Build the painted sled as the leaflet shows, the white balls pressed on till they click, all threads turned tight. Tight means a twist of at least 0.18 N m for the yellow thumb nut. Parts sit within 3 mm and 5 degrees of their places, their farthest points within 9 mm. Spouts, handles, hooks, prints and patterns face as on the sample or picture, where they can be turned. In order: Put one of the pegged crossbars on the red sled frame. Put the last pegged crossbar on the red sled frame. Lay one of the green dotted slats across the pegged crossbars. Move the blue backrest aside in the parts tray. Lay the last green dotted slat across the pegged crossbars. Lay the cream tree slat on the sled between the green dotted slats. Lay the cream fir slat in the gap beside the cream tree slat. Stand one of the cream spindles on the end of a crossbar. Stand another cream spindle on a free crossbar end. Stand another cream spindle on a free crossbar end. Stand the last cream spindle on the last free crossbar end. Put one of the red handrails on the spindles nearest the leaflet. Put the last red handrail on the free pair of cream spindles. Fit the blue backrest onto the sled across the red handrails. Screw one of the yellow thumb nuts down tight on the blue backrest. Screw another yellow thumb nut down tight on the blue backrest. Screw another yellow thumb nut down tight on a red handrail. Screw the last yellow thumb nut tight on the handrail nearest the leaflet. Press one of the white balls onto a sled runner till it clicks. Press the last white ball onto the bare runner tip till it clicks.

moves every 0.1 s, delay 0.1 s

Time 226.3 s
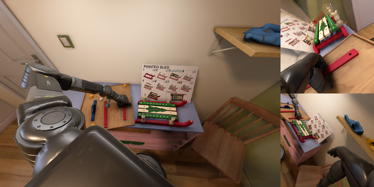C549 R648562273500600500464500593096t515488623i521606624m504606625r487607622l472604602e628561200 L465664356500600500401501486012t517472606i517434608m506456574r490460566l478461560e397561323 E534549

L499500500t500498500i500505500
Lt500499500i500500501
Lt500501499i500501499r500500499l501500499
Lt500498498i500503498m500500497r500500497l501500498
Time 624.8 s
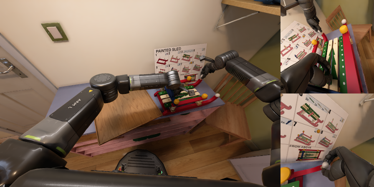C551 R613614385500600500538500592018t516529624i524562626m506561625r490543556l478542551e614563283 L556625348500600500429500430016t515469624i523438625m507438625r490460566l479461560e461569313 E503549

R498498499 L498499499
R497498499 L497499499
R497498499
hold
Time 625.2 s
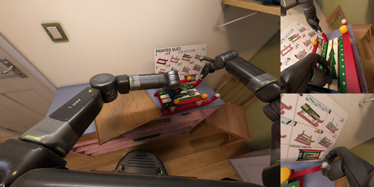C551 R612614385500600500538500592018t515529624i524562626m506562625r490543556l478542551e614563283 L556625348500600500429500430016t515468624i523438625m507438625r490460566l479461560e461569313 E503549

hold
hold
L498501498
L498504498
L498507498t499501501
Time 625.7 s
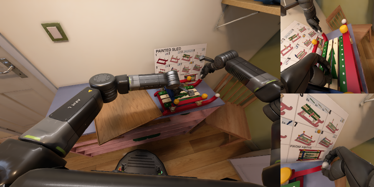C551 R612614385500600500538500592018t515529624i524562626m506562625r490543556l478542551e614563284 L556625348500600500429500430016t515468624i523438625m507438625r490460566l479461560e461570313 E503549

L498510498
L497512498t500502501
L497514499
Lt501504501
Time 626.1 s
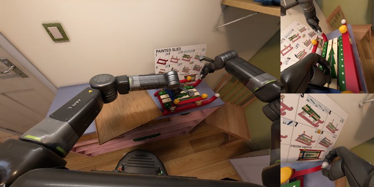C551 R612614385500600500538500592018t515529624i524562626m506562625r490543556l478542551e614563285 L556625348501600500429500430014t514466624i523438625m507438625r490460566l479461560e461570313 E503549

L497515499m499500500
Lt501505501i501500500
Lt502505501
hold
R499499500 Lt502506502
Lm500499501
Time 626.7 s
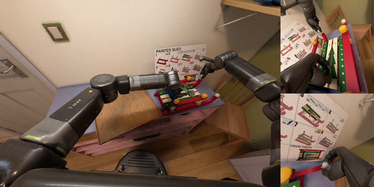C551 R613614385500600500538500592018t515529624i524562626m506562625r490543556l478542551e614563284 L556625348500600500429500430015t514467624i524438625m506438625r490460566l479461560e462570313 E503549

hold
R500501501 Lm501499501
R501503501 Lt502507502i500501500
R500503501
R499502501 L497516498t503508502
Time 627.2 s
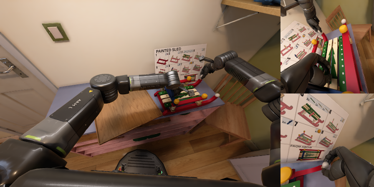C551 R613615385500600500538500592018t515529624i524562626m506562625r490543556l478542551e614564285 L556625348500600500429500430015t514467624i524437625m506438625r490460566l479461560e462570313 E503549

R499502501
R500502500t500512497 Lm500498501
R500502500
R499502500e500498501 Lt503509502
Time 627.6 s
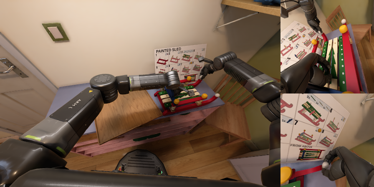C551 R613616385500600500538500592018t515529624i524562625m506562625r490543556l478542551e614564285 L556625348500600500429500430014t514467624i524438626m507438625r490460566l479461560e462570313 E503549

R499505501e499498501
R499506501
hold
R500504500 Lt504510502m500497501
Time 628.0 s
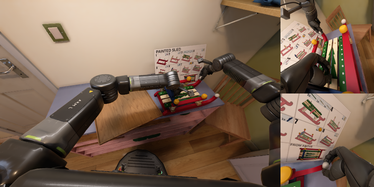C551 R613618386500600500538500592018t514529624i524562625m506562625r490543556l478542551e614564285 L556626349500600500429500430015t514467624i524438626m506438625r490460566l479461560e462570313 E503549

Rt503513497 Li499501499
hold
Rt503512497i499493498 Lt504510503
Rt501506499i500497499m500498499 Li500499501
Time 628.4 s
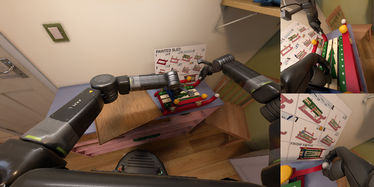C551 R613619385500600500538500592018t514529625i524562625m506562625r490543556l478542551e614564285 L556626348500600500429500430014t514468624i523439625m506438625r490460566l479461560e462570313 E503549

Rt499500500i499500500m500501500 Lt504511503
R499499501t499499500i500501500 Lm500497501
Rt500498500i500502500m500502500 Lt505512502
Rt500498500i500502500m500502500 Lm500498501
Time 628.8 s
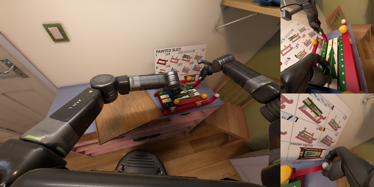C551 R613619386500600500538500592020t513527625i523563626m506563625r490543556l478542551e614564285 L556626348500600500429500430015t515467624i523438626m506437625r490460566l479461560e462570313 E503549

Rt501497500i500503500m500504500 Lt505513502
Rt501496500i500505500m500506500r500499502l500499501
Rt501498500i500505500r500498506l501498505
Rr500498504l500498504
